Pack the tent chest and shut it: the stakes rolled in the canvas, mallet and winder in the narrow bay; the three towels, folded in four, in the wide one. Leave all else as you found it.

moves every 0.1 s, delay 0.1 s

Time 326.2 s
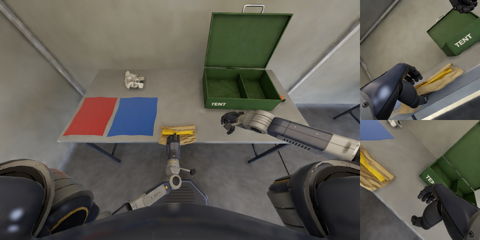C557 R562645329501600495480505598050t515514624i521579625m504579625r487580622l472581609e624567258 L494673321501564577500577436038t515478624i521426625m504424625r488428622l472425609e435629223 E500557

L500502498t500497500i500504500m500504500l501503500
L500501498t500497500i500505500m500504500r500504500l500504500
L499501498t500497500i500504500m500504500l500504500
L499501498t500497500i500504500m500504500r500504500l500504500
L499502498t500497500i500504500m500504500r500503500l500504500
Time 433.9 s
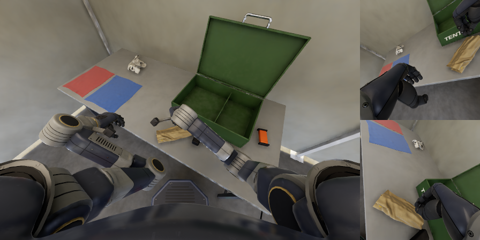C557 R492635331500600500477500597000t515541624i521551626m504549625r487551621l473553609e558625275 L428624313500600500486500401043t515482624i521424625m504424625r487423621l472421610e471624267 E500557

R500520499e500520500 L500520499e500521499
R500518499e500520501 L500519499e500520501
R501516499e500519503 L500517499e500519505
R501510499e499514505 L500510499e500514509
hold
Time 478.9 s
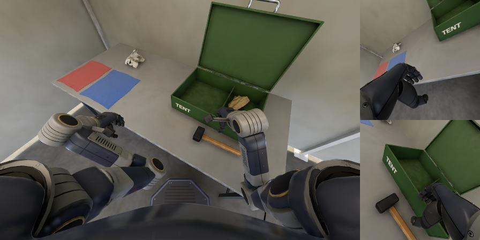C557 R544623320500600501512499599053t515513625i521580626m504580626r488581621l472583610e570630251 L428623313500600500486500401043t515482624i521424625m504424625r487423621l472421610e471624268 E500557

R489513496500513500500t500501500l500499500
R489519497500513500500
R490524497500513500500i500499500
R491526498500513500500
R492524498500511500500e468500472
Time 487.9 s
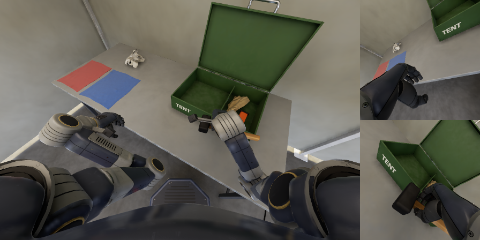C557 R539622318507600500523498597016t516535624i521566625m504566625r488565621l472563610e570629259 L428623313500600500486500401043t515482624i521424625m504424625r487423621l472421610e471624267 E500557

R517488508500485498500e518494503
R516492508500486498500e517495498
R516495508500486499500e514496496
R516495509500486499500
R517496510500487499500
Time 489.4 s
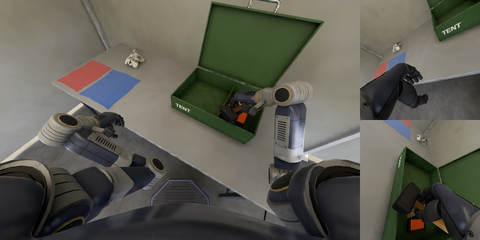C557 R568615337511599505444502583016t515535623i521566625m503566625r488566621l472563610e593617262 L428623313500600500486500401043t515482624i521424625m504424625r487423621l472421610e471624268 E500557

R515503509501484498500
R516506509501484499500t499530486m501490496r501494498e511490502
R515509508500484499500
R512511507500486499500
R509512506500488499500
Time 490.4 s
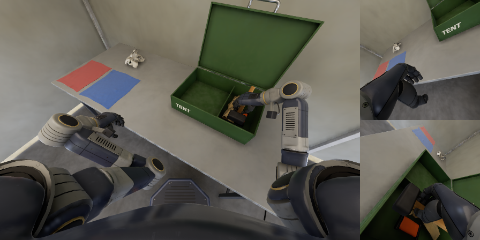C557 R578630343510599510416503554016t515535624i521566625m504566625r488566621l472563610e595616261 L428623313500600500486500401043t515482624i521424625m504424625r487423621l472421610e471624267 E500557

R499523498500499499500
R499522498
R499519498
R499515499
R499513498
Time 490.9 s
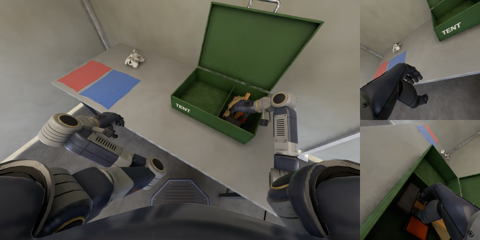C557 R578641343511599510416504553016t515535624i521566625m504566625r488566621l472563610e591619258 L428623313500600500486500401043t515482624i521424625m504424625r487423621l472421610e471624267 E500557

R499511498
R499510499
R499510499
R499509499
R499507499
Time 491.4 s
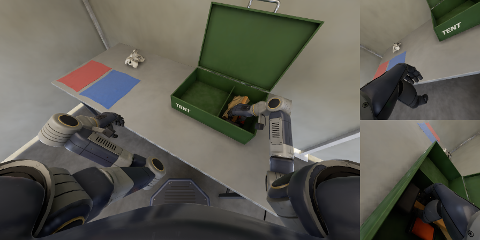C557 R578649343511599510416504553016t515535624i521566625m504566625r488565621l472563610e588622255 L428623313500600500486500401043t515482624i521424625m504424625r487423621l472421610e471624267 E500557

R499505499t504534483i499480493r500496499l500499500
R500505498500499500500
R500506499
hold
hold
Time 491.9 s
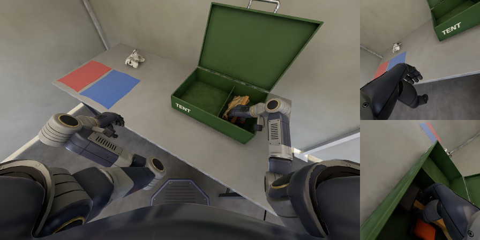C557 R578650343511599511415504553015t516536623i520566625m504566625r488565621l472562609e588622256 L428623313500600500486500401043t515482624i521424625m504424625r487423621l472421610e471624268 E500557

R500503499
R500502499
R500501500
hold
hold
Rt503532484m500491497
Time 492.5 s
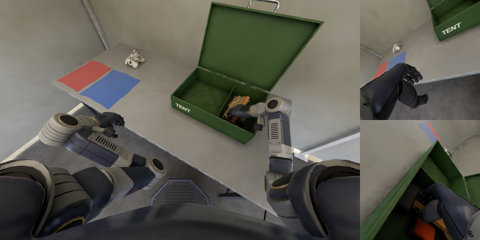C557 R578650343511599510415504553015t517536623i520567626m504566625r488565621l472562609e588622256 L428623313500600500486500401043t515482624i521424625m504424625r487423621l472421610e471624268 E500557

R499502499t501524490i500483495m500492498r500497499l500501500
Rt499505498i500493499m500498500r500501500l500505500
Rt498490501i500502500m500503501r500505500l501509500
Rt498488501i500503499m501504500l500508500
Rt498487501r500504500
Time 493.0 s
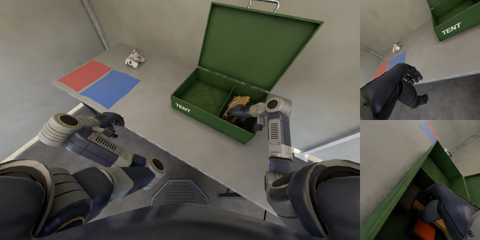C557 R578650343511599510415504553021t516531624i521568626m504567625r488568621l473569610e588622256 L428623313500600500486500401043t515482624i521424625m504424625r487423621l472421610e471624268 E500557

Rt499494501m500502500
Rt500499500
Rt501498500i501503500m500503500r500504500l500504500
Rm500503500
Ri501504501
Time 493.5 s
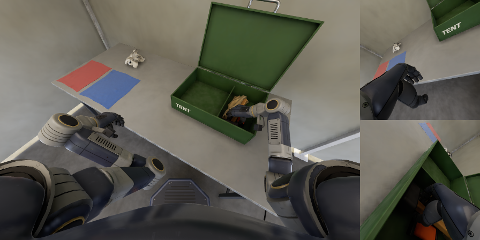C557 R578650343511599510415504553033t515523625i521571625m504571625r488571621l472572610e588622255 L428623313500600500486500401043t515482624i521424625m504424625r487423621l472421610e471624268 E500557

hold
hold
hold
hold
Ri499499500
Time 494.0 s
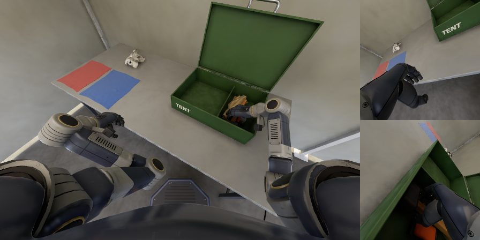C557 R578650343511599510415504553038t515521625i522575626m504573625r488574621l472575610e588622255 L428623313500600500486500401043t515482624i521424625m504424625r487423621l472421610e471624268 E500557

R498499499i499499499
hold
hold
R499499499
hold
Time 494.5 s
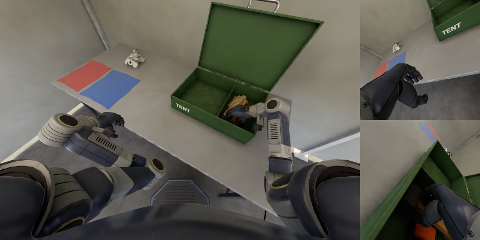C557 R578650343511599510415504553037t515521625i520573625m504573625r488574621l472575610e588622255 L428623313500600500486500401043t515482624i521424625m504424625r487423621l472421610e471624268 E500557

Ri501500500
hold
hold
R499497499t500499500i500501501m500501500l500501500
R500493499t500498500i500502501r500501500l500502500
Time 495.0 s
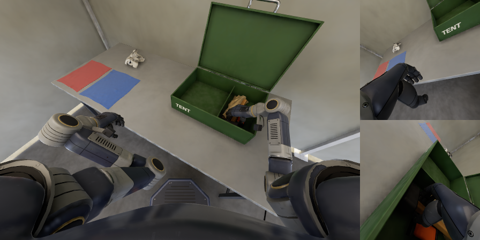C557 R578650343511599510415504553037t515521625i521573625m504573625r488574621l472575610e588622255 L428623313500600500486500401043t515482624i521424625m504424625r487423621l472421610e471624267 E500557

R500489500499500501500m500501500
R500487500i500501500m500502500r500502500l500502500
R500485500498500501500m500501500
R500482500498500501500t500499500m500501500
R499479500498501502500
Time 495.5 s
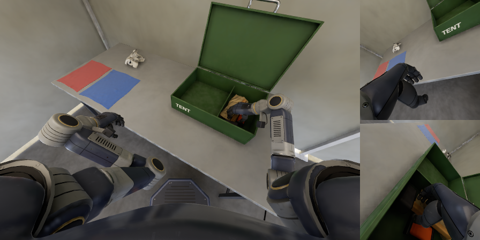C557 R578645343509599508415504553041t515519625i521575626m504575626r488576621l472578610e590620258 L428623313500600500486500401043t515482624i521424625m504424625r487423621l472421610e471624268 E500557

R499475499498502502500t500499500i500501500m500501500
R498471499497502503500
R498468499497503503500t500499500r500501500l500501500
R497470499498504503500
R497474499498505503500t500499500i500501500m500501500l500501500
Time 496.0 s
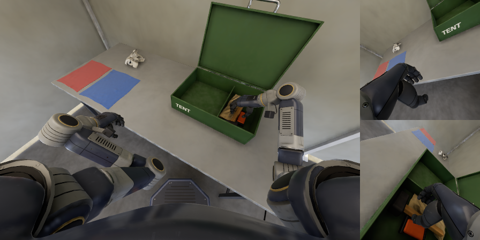C557 R577629343505600503417502556043t515518625i521576626m504576626r488577621l472578610e596614264 L428623313500600500486500401043t515482624i521424625m504424625r487423621l472421610e471624267 E500557

R494477498498506503500t500499500
R493478496499507502500t500499500r500501500l500501500
R493482496500507502500
R494487496500506501500
R496493497
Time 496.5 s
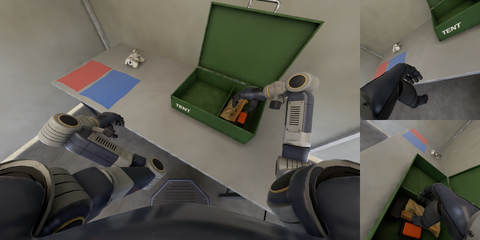C557 R574618342500600501425500566045t515517625i521577626m504577626r488578621l472580610e597613267 L428623313500600500486500401043t515482624i521424625m504424625r487423621l472421610e471624268 E500557

R498497499500501500500
hold
hold
hold
hold
hold
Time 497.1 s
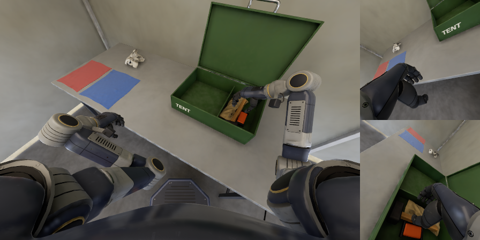C557 R574617342500600500426500567045t515517625i521577626m504577626r488578621l472580610e597613267 L428623313500600500486500401043t515482624i521424625m504424625r487423621l472421610e471624267 E500557

hold
hold
hold
hold
hold
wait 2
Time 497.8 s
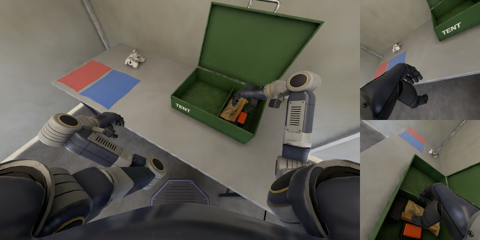C557 R574617342500600500426500567045t515517625i521577626m504577626r488578621l472580610e597613267 L428623313500600500486500401043t515482624i521424625m504424625r487423621l472421610e471624267 E500557

hold
hold
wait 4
R499497499e503495499 L499497499
R499490499e503489499 L499491499e500491500
R499482499e501482501 L500483499e501483501
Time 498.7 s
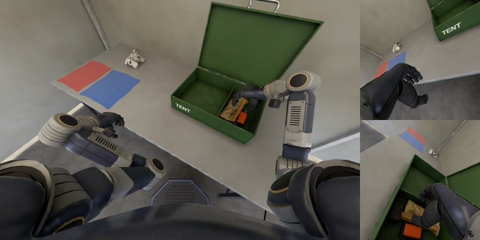C557 R574617342500600500426500567045t515517625i521577626m504577626r488578621l472580610e597611266 L428623313500600500486500401043t515482624i521424625m504424625r487423621l472421610e471623268 E500557

R499476498e501478502 L500476499e500478504
R499474498e501477503 L499474499e499477505
R500475499e501477502 L499476499e499478502
R500477499e501477502 L499477499e500478500
R499479499e500478500 L499479499e501478500
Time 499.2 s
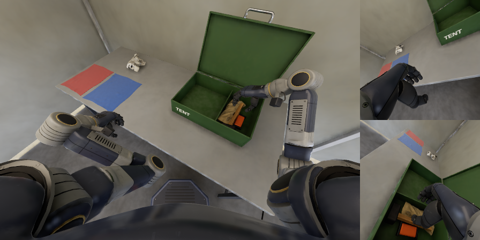C557 R574615342500600500426500567045t515517625i521577626m504577626r488578621l472580610e598610267 L428621313500600500486500401043t515482624i521424625m504424625r487423621l472421610e470622269 E500557

R499484499e498481499 L499484499e502481494
Re498490499 Le501490493
hold
hold
hold
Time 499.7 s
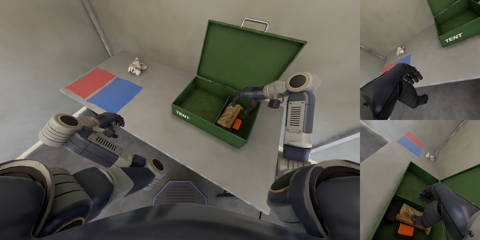C557 R574617342500600500426500567045t515517625i521577626m504577626r488578621l472580610e597612266 L428623313500600500486500401043t515482624i521424625m504424625r487423621l472421610e471624267 E500557

hold
hold
B500502499
B501507498
B501513496
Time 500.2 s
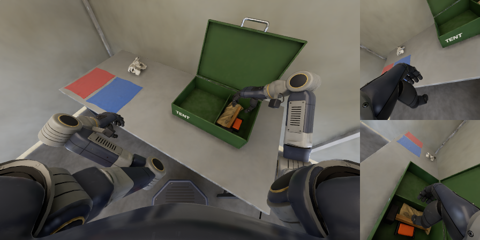C557 R573617342500600500426500567045t515517625i521577626m504577626r488578621l472580610e597612266 L428623313500600500486500401043t515482624i521424625m504424625r487423621l472421610e470624267 E500557

L497500499 B501518494
R496498499 B502523492
R498498498500500500500 B503528491
R499499499 B503533489
B503538487
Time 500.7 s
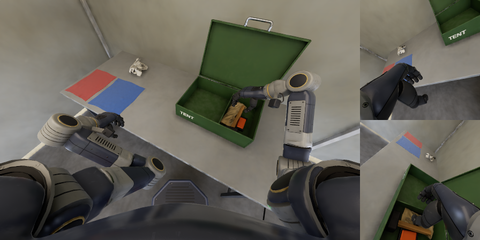C557 R573617342500600500426500567045t515517625i521577626m504577626r488578621l472580610e597612266 L428623313500600500486500401043t515482624i521424625m504424625r487423621l472421610e470624268 E500557

B504542486
B505546485
B505551483
B505555482
B506558481
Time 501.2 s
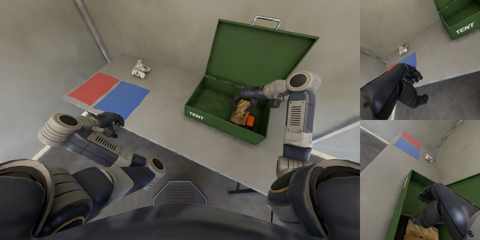C557 R573617342500600500426500567045t515517625i521577626m504577626r488578621l472580610e597612266 L428623313500600500486500401043t515482624i521424625m504424625r487423621l472421610e470624268 E500557

B506561480
B506564479
B507566478
B507568477
B507570476
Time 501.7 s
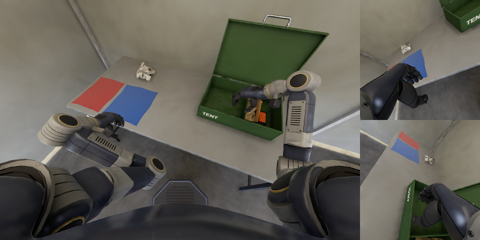C557 R573617342500600500426500567045t515517625i521577626m504577626r488578621l472580610e597612267 L428623313500600500486500401043t515482624i521424625m504424625r487423621l472421610e470624268 E500557

B507572476
B508573476
B508573476
B508573476
B507573475
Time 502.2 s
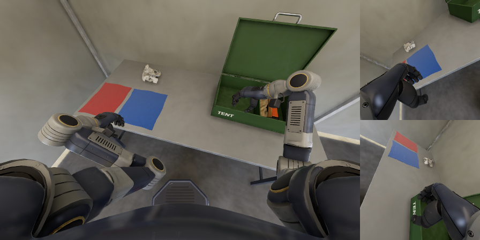C557 R574617342500600500426500567045t515517625i521577626m504577626r488578621l472580610e597612267 L428623313500600500486500401043t515482624i521424625m504424625r487423621l472421610e471624268 E500557

B507573475
B507572476
B508571477
B507569477
B507566478
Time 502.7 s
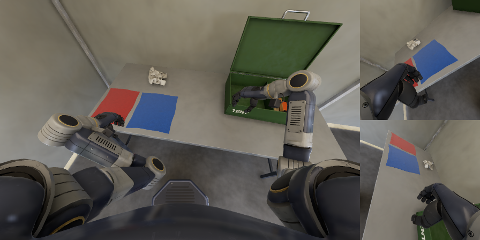C557 R574617342500600500426500567045t515517625i521577626m504577626r488578621l472580610e601612267 L428623313500600500486500401043t515482624i521424625m504424625r487423621l472421610e474624267 E500557

B506564479
B506561480
B506558481
B506555482
B505551483
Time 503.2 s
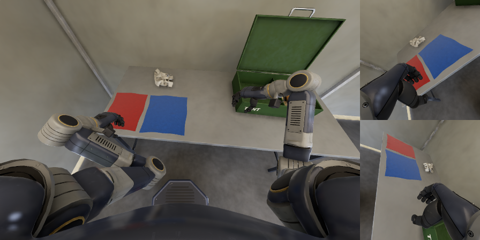C557 R574617342500600500426500567045t515517625i521577626m504577626r488578621l472580610e598612267 L428623313500600500486500401043t515482624i521424625m504424625r487423621l472421610e471624268 E500557

B504547484
B504542486
B504538487
B503533489
B502528490
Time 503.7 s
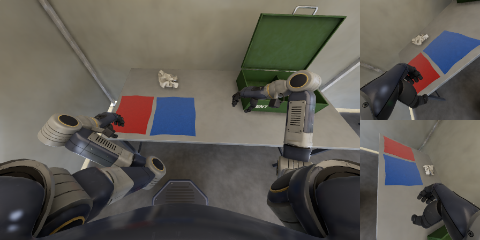C557 R574617342500600500426500567045t515517625i521577626m504577626r488578621l472580610e599612267 L428623313500600500486500401043t515482624i521424625m504424625r487423621l472421610e473624267 E500557

B502523492
B502519494
B501513496
B500507498
hold
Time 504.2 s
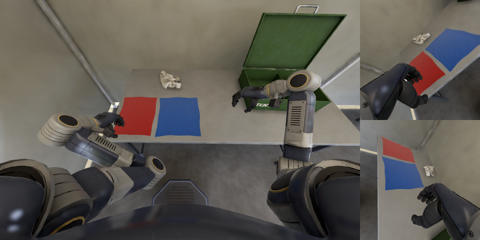C557 R574617342500600500426500567045t515517625i521577626m504577626r488578621l472580610e598612266 L428623313500600500486500401043t515482624i521424625m504424625r487423621l472421610e471624267 E500557

hold
hold
hold
hold
hold
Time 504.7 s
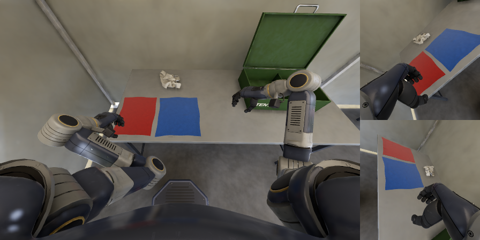C557 R574617342500600500426500567045t515517625i521577626m504577626r488578621l472580610e597612266 L428623313500600500486500401043t515482624i521424625m504424625r487423621l472421610e470624268 E500557

hold
L500500501500499500500
L500500505500498499500e495503496
L500501509500497499500e491506493
L500502512500496499500e489507491
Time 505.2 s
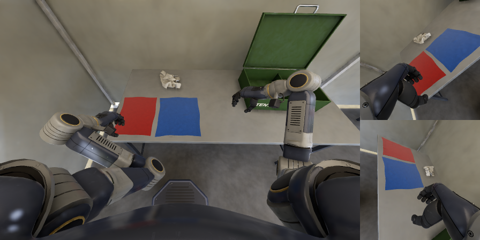C557 R573617342500600500426500567045t515517625i521577626m504577626r488578621l472580610e597612266 L428623315501600500488500401043t515482624i521424625m504424625r487423621l472421610e468625266 E500557

L502504516500495498500e487508490
L505506518500494497500e485508487
L507508518500494498500e484509484
L508511518500494498500e482509482
L509514518500494499500e481508481
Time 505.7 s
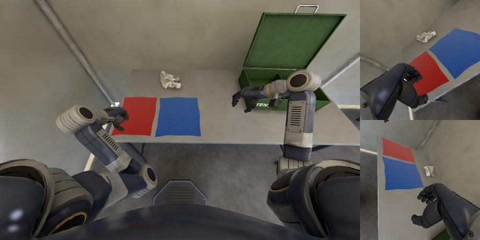C557 R574617342500600500426500567045t515517625i521577626m504577626r488578621l472580610e597612266 L431627325504600499499499400043t515482624i521424625m504424625r487423621l472421610e460630259 E500557

L510517517501495500500e482507480
L510520515501497502500e482506479
L511522513501499504500e483504479
L512524511502500504500e484503478
L514526508502501504500e486502478
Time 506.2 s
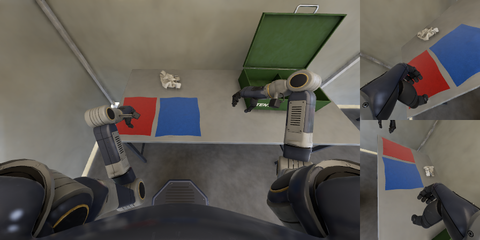C557 R574617342500600500426500567045t515517625i521577626m504577626r488578621l472580610e597612266 L438638334500600500504500400043t515482624i521424625m504424625r487423621l472421610e451632248 E500557

L516527505502501504500e488501479
L520528502502502503500
L523529499501503501500
L525527496501504500500
L525525494501504499500
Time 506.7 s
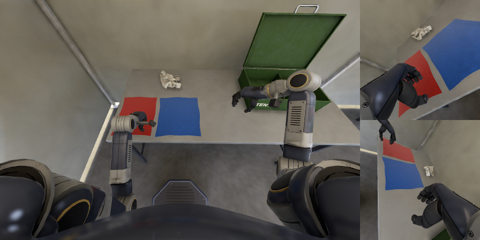C557 R574617342500600500426500567045t515517625i521577626m504577626r488578621l472580610e597612266 L449654335496600502499502400043t515482624i521424625m504424625r487423621l472421610e446633237 E500557

L525522493501503498500e498498484
L523519492501503498500e500498486
L521517492501502498500e501499487
L519514492501502498500
L512508494501502498500
